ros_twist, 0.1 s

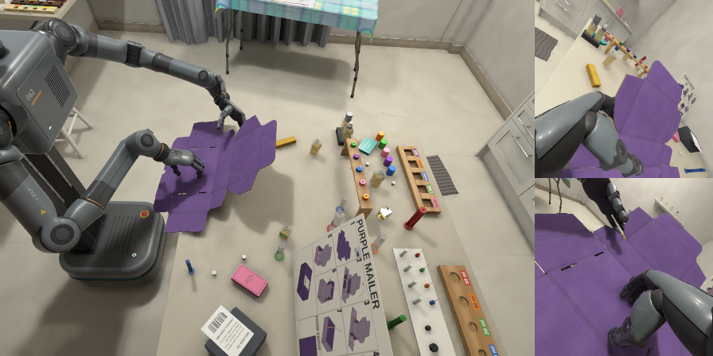R 490 -33 23, 9 -1 -100, 98 17 8, 56, tips 17 9 124, 27 82 124, 6 82 124, -16 84 121. L 645 106 105, -14 -97 -22, -94 5 35, 82, tips 16 2 123, 28 -98 124, 6 -95 124, -17 -95 121. Base. Camera 719 -746 941, 6 60 -80, 100 -2 6

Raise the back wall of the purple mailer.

right_twist: {linear: {x: 0.007, y: -0.005, z: -0.002}, angular: {x: -0.05, y: 0.13, z: 0.00}}
right_gripper: {position: 0.057}
right_thumb: {thumb_x: 0.000, thumb_y: 0.000, thumb_z: 0.000}
right_index: {index_x: 0.000, index_y: 0.000, index_z: 0.000}
right_middle: {middle_x: 0.000, middle_y: 0.000, middle_z: 0.000}
right_ring: {ring_x: 0.000, ring_y: 0.000, ring_z: 0.000}
left_twist: {linear: {x: -0.035, y: 0.002, z: 0.024}, angular: {x: 0.01, y: -0.15, z: -0.02}}
left_gripper: {position: 0.080}
left_thumb: {thumb_x: 0.000, thumb_y: 0.000, thumb_z: 0.000}
left_index: {index_x: 0.001, index_y: 0.012, index_z: -0.001}
left_middle: {middle_x: 0.000, middle_y: 0.000, middle_z: 0.000}
left_ring: {ring_x: 0.000, ring_y: 0.000, ring_z: 0.000}
cmd_vel: {linear: {x: 0.000, y: 0.000}, angular: {z: 0.00}}
